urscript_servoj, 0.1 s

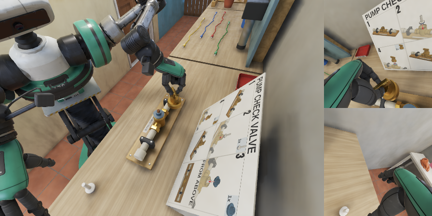R joints 113 35 -80 104 -114 100 -99, 547 -90 1046, 0 0 -100, 96 -30 0, 96, tips 15 -12 123, 21 106 124, 4 106 125, -13 107 122, -28 104 102. L joints -15 119 40 121 82 -98 109, 464 340 1022, 0 0 -100, -42 -91 0, 0, tips 16 -38 123, 16 -60 124, 7 -45 62, -10 -42 56, -22 -42 51. Torso joints 187. Base. Camera 770 90 1396, -55 35 -76, 58 81 -5
servoj([1.9788, 0.6129, -1.3999, 1.8177, -1.9839, 1.7479, -1.7327]) # right
rq_move(0) # right
set_thumb([0.015, -0.012, 0.123]) # right
set_index([0.021, 0.106, 0.124]) # right
set_middle([0.004, 0.106, 0.125]) # right
set_ring([-0.013, 0.107, 0.122]) # right
set_little([-0.028, 0.104, 0.102]) # right
servoj([-0.2628, 2.0709, 0.6972, 2.1047, 1.4378, -1.7145, 1.9074]) # left
rq_move(255) # left
set_thumb([0.016, -0.038, 0.123]) # left
set_index([0.016, -0.060, 0.124]) # left
set_middle([0.007, -0.045, 0.062]) # left
set_ring([-0.010, -0.042, 0.056]) # left
set_little([-0.022, -0.042, 0.051]) # left
set_torso([0.187])
set_base([0.000, 0.000, 0.0000])

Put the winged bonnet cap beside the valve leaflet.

servoj([1.9790, 0.6145, -1.3996, 1.8191, -1.9837, 1.7482, -1.7330]) # right
servoj([-0.2447, 1.8800, 0.5700, 2.1335, 1.2132, -1.5921, 1.7029]) # left
set_thumb([0.018, -0.048, 0.120]) # left
set_index([0.017, -0.049, 0.121]) # left
set_middle([0.007, -0.044, 0.063]) # left
set_ring([-0.010, -0.042, 0.057]) # left
set_little([-0.021, -0.041, 0.052]) # left
set_base([0.000, 0.000, 0.0001])
